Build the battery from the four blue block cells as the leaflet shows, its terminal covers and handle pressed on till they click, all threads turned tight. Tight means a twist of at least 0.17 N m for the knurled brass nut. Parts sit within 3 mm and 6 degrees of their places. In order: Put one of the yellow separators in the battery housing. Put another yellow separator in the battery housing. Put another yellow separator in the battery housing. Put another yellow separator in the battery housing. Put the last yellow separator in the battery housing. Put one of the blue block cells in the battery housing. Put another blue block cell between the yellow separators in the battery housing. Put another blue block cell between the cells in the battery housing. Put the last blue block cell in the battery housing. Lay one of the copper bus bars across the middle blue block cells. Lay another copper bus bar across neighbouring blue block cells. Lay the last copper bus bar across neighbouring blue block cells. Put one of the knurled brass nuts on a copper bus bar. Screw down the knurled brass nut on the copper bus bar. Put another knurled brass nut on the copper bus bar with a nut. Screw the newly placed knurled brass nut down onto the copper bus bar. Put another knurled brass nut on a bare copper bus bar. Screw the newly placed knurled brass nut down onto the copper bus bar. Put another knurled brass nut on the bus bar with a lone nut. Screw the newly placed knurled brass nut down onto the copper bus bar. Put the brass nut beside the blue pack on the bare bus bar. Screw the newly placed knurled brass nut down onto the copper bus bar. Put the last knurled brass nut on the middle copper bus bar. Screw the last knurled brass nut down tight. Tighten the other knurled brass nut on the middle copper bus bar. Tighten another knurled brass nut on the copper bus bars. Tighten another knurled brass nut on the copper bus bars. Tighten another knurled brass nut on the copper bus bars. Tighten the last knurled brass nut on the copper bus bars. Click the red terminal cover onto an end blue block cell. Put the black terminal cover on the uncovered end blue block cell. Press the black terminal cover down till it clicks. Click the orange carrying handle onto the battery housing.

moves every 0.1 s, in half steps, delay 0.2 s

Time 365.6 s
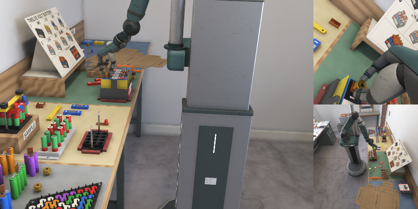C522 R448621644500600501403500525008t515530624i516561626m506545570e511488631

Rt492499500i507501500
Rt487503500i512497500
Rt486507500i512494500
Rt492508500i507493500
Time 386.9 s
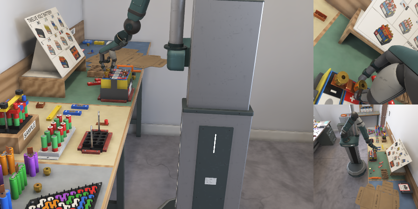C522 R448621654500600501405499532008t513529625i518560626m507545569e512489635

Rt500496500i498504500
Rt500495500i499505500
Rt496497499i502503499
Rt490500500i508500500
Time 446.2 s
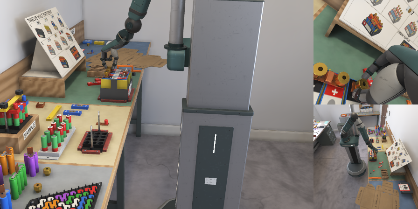C522 R449621663500600500408500540012t515529624i516568625m506545570e513489639

Rt495508500i505492499
Rt503510499i498491498
Rt509512499i494489497
Rt510508499
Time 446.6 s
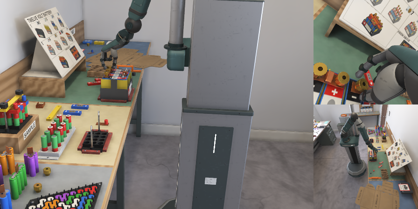C522 R449621663500600500408500540004t501534624i530561625m506545570e513489639

Ri496493498
Rt510507499i496493498
Rt510507498i495493497
Rt511508498i494493497
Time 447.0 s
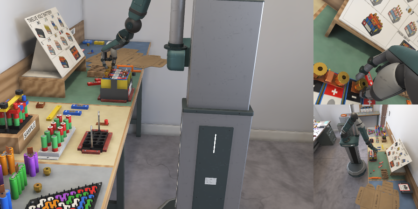C522 R449621663500600500409500540000t504537624i526558624m506545570e513489639

Rt511509497
Rt512510496i495491496
Ri496490497
Rt510512496
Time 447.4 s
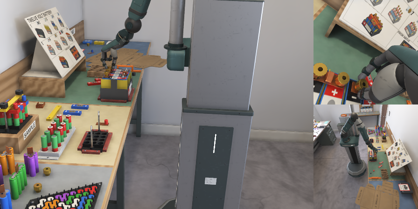C522 R449621663500600500408500540004t507534625i521561625m506545570e513489639

Rt505500500i498501500
Rt503498500i499503500
Rt501496500i499505500
Rt498497499i501503499
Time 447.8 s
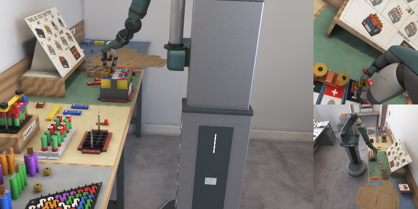C522 R449621663500600500408500540006t514533624i516563625m506545570e513489639

Rt492499499i506501499
Rt487503500i511497500
Rt486506500i512494500
Rt492507500i508493500
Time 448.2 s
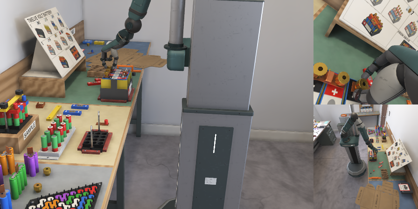C522 R449621663500600500408500540012t513529624i517568625m506545570e513489639

Rt500509500i501492499
Rt508511499i496489498
Rt509512499i494489497
Rt510507499i496493498
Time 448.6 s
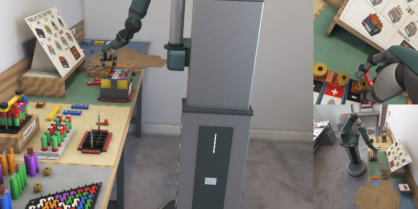C522 R449621663500600500408500540001t501536624i529560625m506545570e513489639

Ri496493497
Rt511507498i496493497
Ri495493497
Rt512508497i495493497
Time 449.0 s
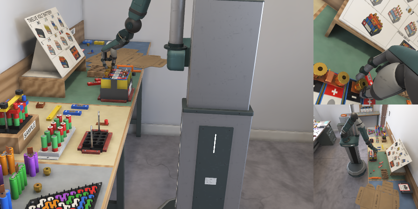C522 R449621663500600500409500540000t504537624i526558625m506545570e513489639

Rt512510496i495492496
Rt512511496i495491496
hold
Rt509513496
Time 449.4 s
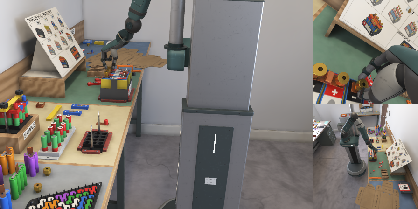C522 R449621663500600500408500540004t507534624i521561625m506545570e513489639

Rt504499500i499502500
Rt503496499i499505500
Rt500496500
Rt495497500i504502500
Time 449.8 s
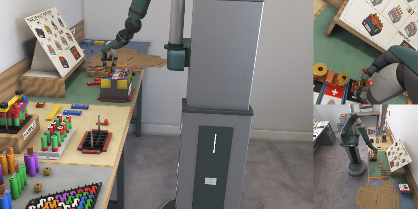C522 R449621663500600500408500540007t515532624i516564625m506545570e513489639

Rt488501500i509498500
Rt486505500i513495500
Rt489508500i510493500
Rt497509499i504492499
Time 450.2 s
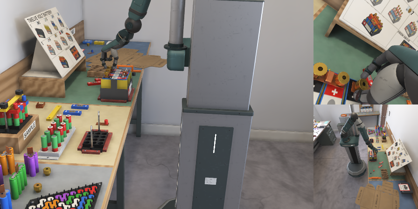C522 R449621663500600500408500540012t511529624i520567625m506545570e513489639

Rt505511499i497490498
Rt509511498i494489497
Rt510507499i495493498
Rt510507499
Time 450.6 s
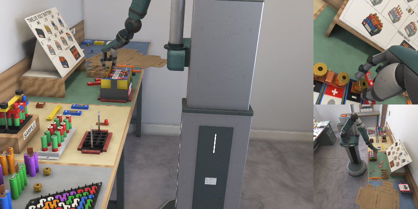C522 R449621663500600500408500540000t502537624i528558624m506545570e513489639

Ri496493497
Rt510508498i495493497
Rt511508497i494493497
Rt512509497
